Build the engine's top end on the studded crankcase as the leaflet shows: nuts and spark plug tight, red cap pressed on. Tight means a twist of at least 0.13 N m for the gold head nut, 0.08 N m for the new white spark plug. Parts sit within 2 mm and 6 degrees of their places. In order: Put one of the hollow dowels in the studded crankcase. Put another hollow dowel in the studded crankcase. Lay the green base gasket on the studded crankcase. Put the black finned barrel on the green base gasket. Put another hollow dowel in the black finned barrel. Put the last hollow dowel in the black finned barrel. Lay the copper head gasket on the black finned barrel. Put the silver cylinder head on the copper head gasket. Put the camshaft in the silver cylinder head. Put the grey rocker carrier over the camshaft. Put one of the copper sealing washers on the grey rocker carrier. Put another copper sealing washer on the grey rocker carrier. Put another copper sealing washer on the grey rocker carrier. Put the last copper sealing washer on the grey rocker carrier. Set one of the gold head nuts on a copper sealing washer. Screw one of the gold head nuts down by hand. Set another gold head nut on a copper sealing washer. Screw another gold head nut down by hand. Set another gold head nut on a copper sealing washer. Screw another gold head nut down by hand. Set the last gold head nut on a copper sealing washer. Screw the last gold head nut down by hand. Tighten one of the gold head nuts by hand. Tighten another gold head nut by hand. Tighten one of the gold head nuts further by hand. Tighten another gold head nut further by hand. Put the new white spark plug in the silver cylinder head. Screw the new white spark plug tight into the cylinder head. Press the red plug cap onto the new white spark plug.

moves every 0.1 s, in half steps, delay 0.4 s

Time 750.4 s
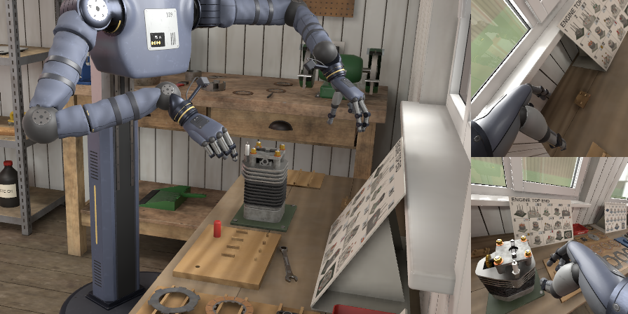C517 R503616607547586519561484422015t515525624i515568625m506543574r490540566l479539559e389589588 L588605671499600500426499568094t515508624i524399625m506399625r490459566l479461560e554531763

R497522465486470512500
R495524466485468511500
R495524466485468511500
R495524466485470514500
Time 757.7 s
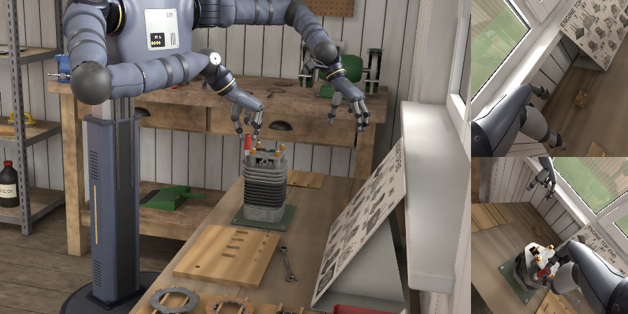C517 R515604622504600499600497509005t515532624i516560625m507545562r490543556l478542551e426564570 L588605671499600500426499568094t515508624i524399625m506399625r490459566l479461560e554531763

R500510500500500500500
hold
Rt502509498
R500506500
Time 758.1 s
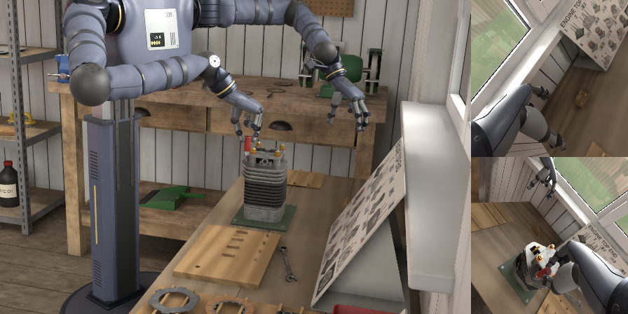C517 R515605623504600499599496509005t515533624i516560625m507545562r490543556l478542551e426565571 L588605671499600500426499568094t515508624i524399625m506399625r490459566l479461560e554531763

R500502500
R500500500
R499496501
R499494501
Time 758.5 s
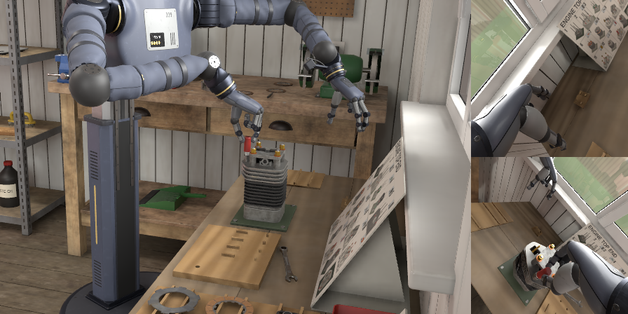C517 R515606622504600499599496509005t515532624i516560625m507545562r490543556l478542551e425565571 L588605671499600500426499568094t515508624i524399625m506399625r490459566l479461560e554531763

R500494500
hold
hold
Rt501505499i500495499
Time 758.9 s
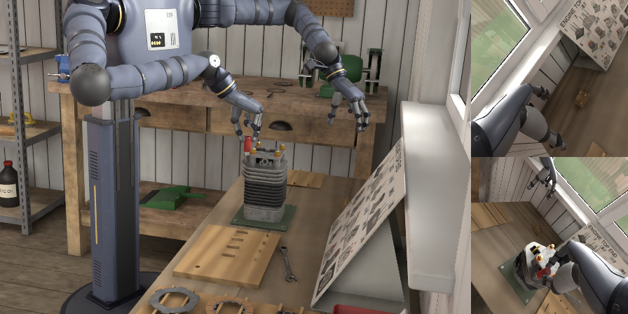C517 R515605622504600499600496509005t515532624i516560625m507545562r490543556l478542551e426565571 L589605671499600500426499568094t515508624i524399625m506399625r490459566l479461560e554531763

Rt500501500i500501500
Rt500499500i500502500
Rt500497500i500503500
Rt500496500i500504500
Rt500494500i500506500m500500502r500499502l500499501
Rt500496500m500499507r500496503l501498505
Ri499504500m500498508r500499505l500499503
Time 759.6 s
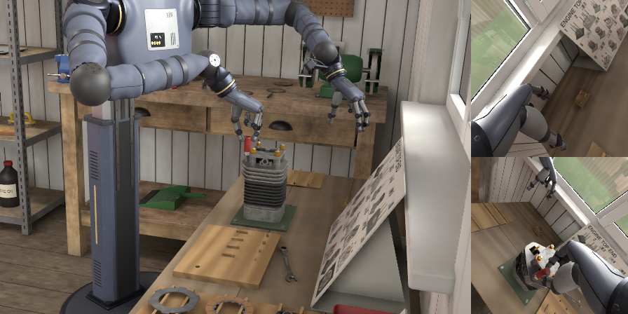C517 R515604622504600499599496509008t515530625i516562625m507545562r490543556l478542551e426564571 L588605671499600500426499568094t515508624i524399625m506399625r490459566l479461560e554531763

Rt500499500m500499507r500499504l501498506
Rm500500505r500501505
Rm500500502r500499505
Rm500500502l500500502
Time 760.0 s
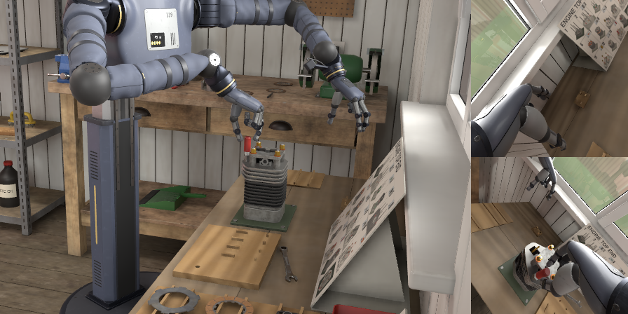C517 R515604622504600499599496509016t515525624i516568625m507544567r490541558l478540554e426564571 L588605671499600500426499568094t515508624i524399625m506399625r490459566l479461560e554531763

Rm499500502r500500502
Rr500500501l500500501
hold
R499492501t500492500i500508500
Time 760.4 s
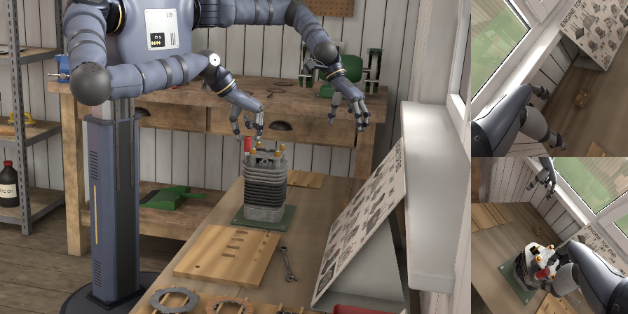C517 R515604622504600499600496509017t515525624i515569625m507543572r490540564l479539558e426564571 L588605671499600500426499568094t515508624i524399625m506399625r490459566l479461560e554531763

R499476501t500490500i500510500
R492462490
R482454475
R468458455501502501500
R453472436500504503500
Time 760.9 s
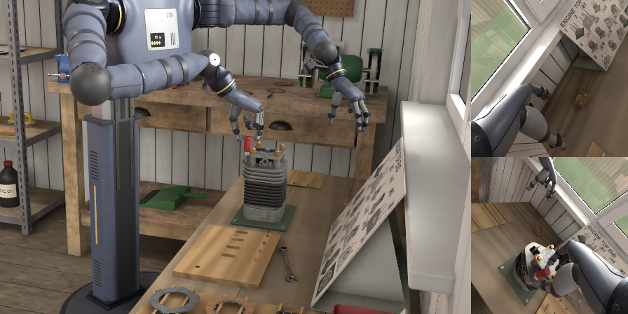C517 R515603623504600499599496509022t515521625i515573626m506543574r490540566l479539559e426563570 L588605671499600500426499568094t515508624i524399625m506399625r490459566l479461560e554531763

R444482422500506503500e417464479
R442482421e406462482
R444482422501504501500e409464491
R444484422500506503500
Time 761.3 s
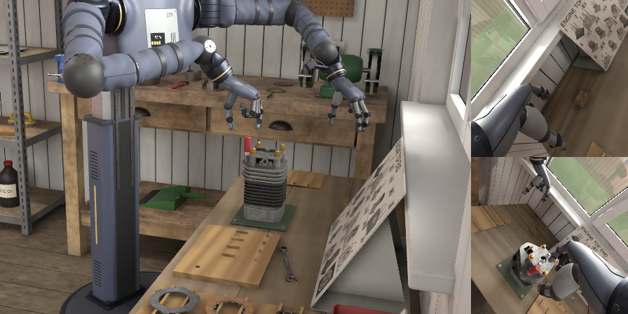C517 R510594615503600499600497508032t515515624i515580625m506543574r490540566l479539559e416557566 L589605671499600500426499568094t515508624i524399625m506399625r490459566l479461560e554531763

R445484424
R448486429500504503500
R457488443
R471492460501502501500
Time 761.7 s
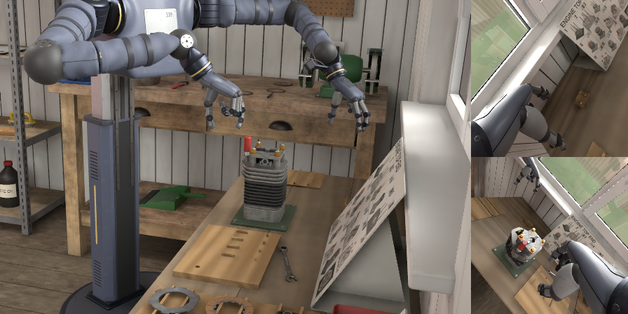C517 R497590598502600500600498504032t515515624i515580625m506543574r490540566l479539559e396549563 L588605671499600500426499568094t515508624i524399625m506399625r490459566l479461560e554531763

R483496477
hold
hold
hold
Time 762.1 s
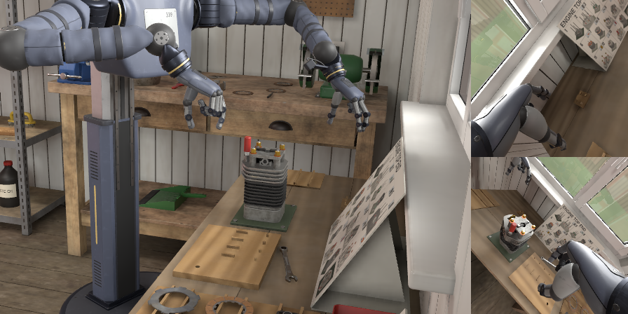C517 R486587584501600500600499502032t515515624i515580625m506543574r490540566l479539559e383544565 L588605671499600500426499568094t515508624i524399625m506399625r490459566l479461560e554531763

R500500500
hold
hold
hold
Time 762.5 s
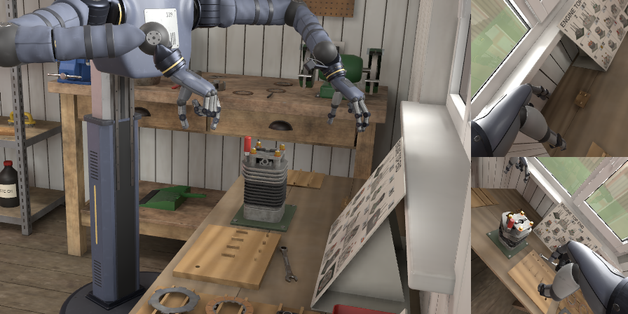C517 R485587582501600500600499501032t515515624i515580625m506543574r490540566l479539559e382544565 L588605671499600500426499568094t515508624i524399625m506399625r490459566l479461560e554531763

hold
hold
hold
hold
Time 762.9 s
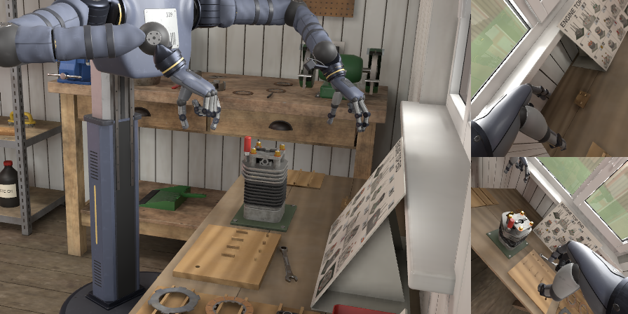C517 R485587582501600500600499501032t515515624i515580625m506543574r490540566l479539559e382544565 L588605671499600500426499568094t515508624i524399625m506399625r490459566l479461560e554531763

hold
hold
hold
hold
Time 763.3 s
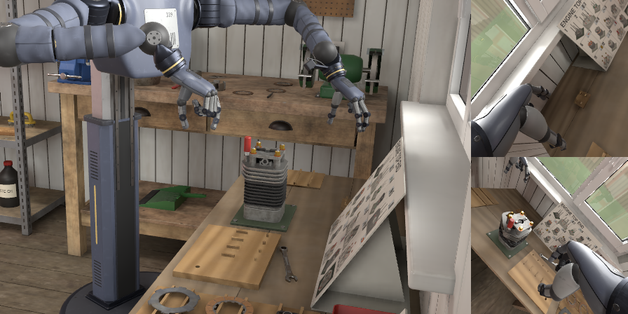C517 R485587582501600500600499501032t515515624i515580625m506543574r490540566l479539559e382544565 L588605671499600500426499568094t515508624i524399625m506399625r490459566l479461560e554531763

done
